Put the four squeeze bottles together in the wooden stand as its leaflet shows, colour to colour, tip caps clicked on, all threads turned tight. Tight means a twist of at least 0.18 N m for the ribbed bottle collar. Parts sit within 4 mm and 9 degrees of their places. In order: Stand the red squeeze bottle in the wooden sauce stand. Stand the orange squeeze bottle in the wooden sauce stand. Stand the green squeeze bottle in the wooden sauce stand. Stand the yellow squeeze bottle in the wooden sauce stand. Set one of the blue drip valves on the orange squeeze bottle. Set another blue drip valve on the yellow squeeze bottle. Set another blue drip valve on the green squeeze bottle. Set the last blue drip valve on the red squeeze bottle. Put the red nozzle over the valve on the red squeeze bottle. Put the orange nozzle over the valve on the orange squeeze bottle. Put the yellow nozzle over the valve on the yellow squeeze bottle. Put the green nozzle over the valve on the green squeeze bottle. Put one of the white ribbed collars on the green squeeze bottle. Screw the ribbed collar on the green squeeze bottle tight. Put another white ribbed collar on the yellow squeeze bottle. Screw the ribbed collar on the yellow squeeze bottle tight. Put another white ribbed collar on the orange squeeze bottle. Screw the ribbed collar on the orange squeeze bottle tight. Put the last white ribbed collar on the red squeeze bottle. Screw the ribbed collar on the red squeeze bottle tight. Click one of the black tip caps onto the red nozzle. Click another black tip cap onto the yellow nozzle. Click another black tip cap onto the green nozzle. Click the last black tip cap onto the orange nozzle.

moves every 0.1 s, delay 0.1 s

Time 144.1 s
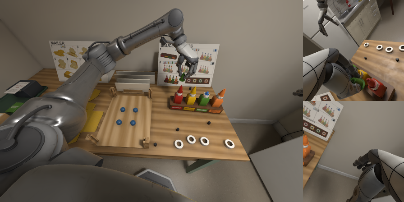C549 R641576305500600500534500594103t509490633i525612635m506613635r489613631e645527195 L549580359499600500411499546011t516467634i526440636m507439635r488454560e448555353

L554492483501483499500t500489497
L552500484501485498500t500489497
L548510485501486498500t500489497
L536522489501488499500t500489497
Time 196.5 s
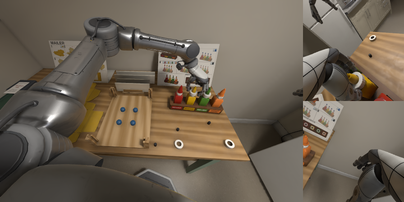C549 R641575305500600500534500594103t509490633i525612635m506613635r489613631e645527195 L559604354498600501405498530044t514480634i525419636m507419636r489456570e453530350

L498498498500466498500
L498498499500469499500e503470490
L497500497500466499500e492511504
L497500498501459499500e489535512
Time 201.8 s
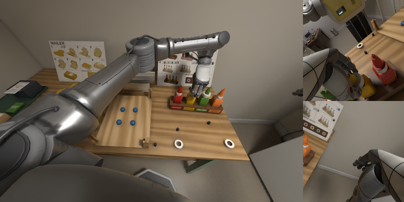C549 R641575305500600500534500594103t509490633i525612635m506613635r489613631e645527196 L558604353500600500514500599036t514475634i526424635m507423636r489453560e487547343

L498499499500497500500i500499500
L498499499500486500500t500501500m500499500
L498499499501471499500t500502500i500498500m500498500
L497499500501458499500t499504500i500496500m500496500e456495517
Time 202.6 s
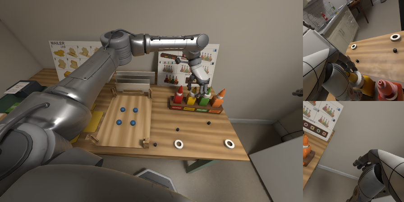C549 R641575305500600500534500594103t509490633i525612635m506613635r489613631e645527195 L558604354498600500427498568046t514480634i526418636m507419636r489453560e459541351

L498498499501450498500t500499500e471456496
L499498498500456498500r500501506e487449490
L499498498500463498500r500501506e503444484
L498499498500469498500i499501500r500501505
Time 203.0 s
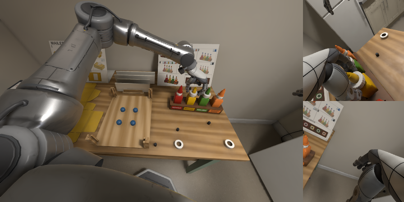C549 R641575305500600500534500594103t509490633i525612635m506613635r489613631e645527196 L558604354499600500401499511044t514479634i526419636m507419636r489455567e453520348

L497499497500470499500r500501504e499488496
L497500497500464500500e485531512
L498500500501455499500
L499499501501449498500
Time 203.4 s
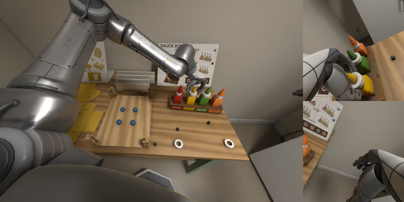C549 R641575306500600500534500594103t509490633i525612635m506613635r489613631e646527195 L558604353499600499412499452044t514479634i525420636m507419636r489456571e451524349

L501498499501447499500
L501498498501445500500
L500498498502445500500e548499492
L499499499502449501500
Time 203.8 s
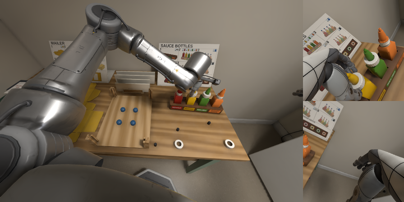C549 R641576305500600500534500594103t509490633i525612635m506613635r489613631e645527196 L558604353501600499463499407044t514479634i525420636m507419636r489456571e463527348

L498499500501456501500
L499499500501466501500e535500490
L499499499501475501500
L498499499501484501500
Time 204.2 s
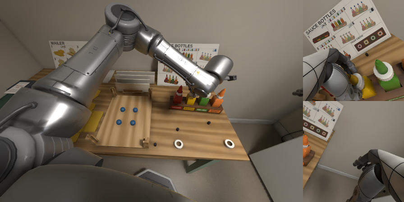C549 R641575306500600500534500594103t509490633i525612635m506613635r489613631e645527196 L558604353501600500516500401044t514479634i525420636m507419636r489456571e476527345

hold
L499499499500499501500
L499499499
Lt500498500i500501500m500501500
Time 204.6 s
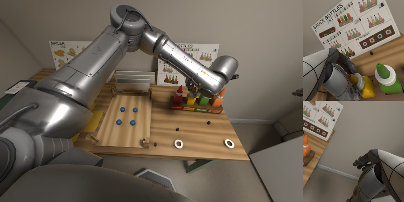C549 R641575306500600500534500594103t509490633i525612635m506613635r489613631e645527196 L558604353500600500519500402044t514479634i525420636m507419636r489456571e478527344

L499499499500501500500t501495500i500505500m500505500
L499499499500503500500t501494500i500505500m500506500
Lt500499500i500506500m500506500
L498499500i500501500m500506500
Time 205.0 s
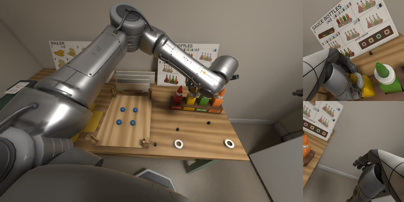C549 R641575306500600500534500594103t509490633i525612635m506613635r489613631e645527196 L558604353500600500517500401037t514478635i525425636m507425636r489456571e478527344

Lt501492498i500503499m500503499
L499499499500501500500t502482496i500505498m500504497r500500497
L499499499500512500500t503475494i499510498m500507497
L498499499500526500500t502478495i499511498m500509497r500500497
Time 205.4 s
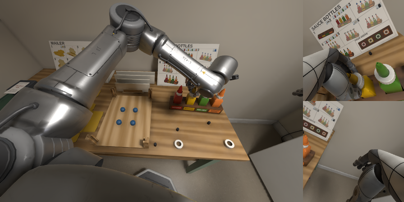C549 R641576306500600500534500594103t509490633i525612635m506613635r489613631e645527196 L558604353500600500510500401034t514474634i526424635m507424635r489456569e476527345

L497499500500539499500t502480495r500500497e465499510
L497499500500549499500t501481495r500500497
L498499500499554499500t502480495r500500497
L498499500499555499500t502480495r500499497e455506508
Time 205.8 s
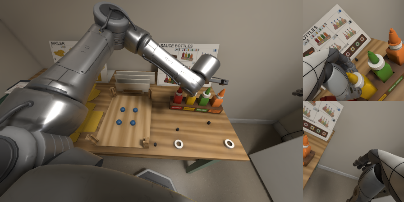C549 R641575306500600500534500594103t509490633i525612635m506613635r489613631e645527196 L558604353499600500440499420034t514474634i526424636m507424635r489456565e460528349

L498499500500545499500t502480495i498511497r500499497
L498499499500531499500t502480495r500499497
L499499499499521499500t502480495r500499497
L499499500499518499500t502480495e493495499
